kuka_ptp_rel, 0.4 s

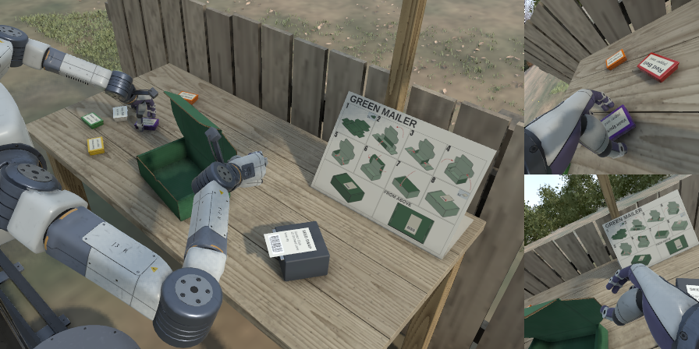R joints 53 64 -67 120 26 -35 121, 573 -155 197, 31 79 -53, 93 -37 0, 32, tips 15 23 125, 23 70 125, 6 70 125, -10 40 66, -21 38 59. L joints 78 64 -105 99 39 -64 98, 560 415 25, 0 0 -100, -75 -66 0, 75, tips 15 -2 124, 24 -91 125, 6 -92 125, -10 -40 66, -22 -39 59. Torso joints 698. Base. Camera 28 -958 956, 46 61 -64, 80 -61 -1

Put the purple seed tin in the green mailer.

L: PTP_REL {A1 -0.35, A2 -0.15, A3 -0.03, A4 -0.32, A5 -0.25, A6 0.30, A7 0.20}
L: GRIP(74.3)
